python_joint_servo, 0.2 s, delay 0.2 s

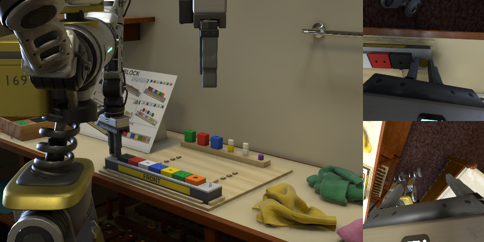R joints -3 115 32 112 -56 104 -145, 313 -345 1229, 0 0 -100, 0 -100 0, 110. L joints -4 117 -86 127 -3 -11 -48, 58 463 846, 0 0 -100, -60 80 0, 23. Torso joints 472. Base. Camera 273 -1180 1361, 0 97 -24, 100 0 0
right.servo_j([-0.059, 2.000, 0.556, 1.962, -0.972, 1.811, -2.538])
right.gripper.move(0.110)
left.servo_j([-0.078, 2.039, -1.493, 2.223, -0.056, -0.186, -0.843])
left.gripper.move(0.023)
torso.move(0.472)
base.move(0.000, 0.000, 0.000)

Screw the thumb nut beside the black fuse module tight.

right.servo_j([-0.058, 1.999, 0.556, 1.963, -0.972, 1.812, -2.538])
left.servo_j([-0.043, 2.038, -1.516, 2.223, 0.023, -0.186, -0.751])
left.gripper.move(0.033)
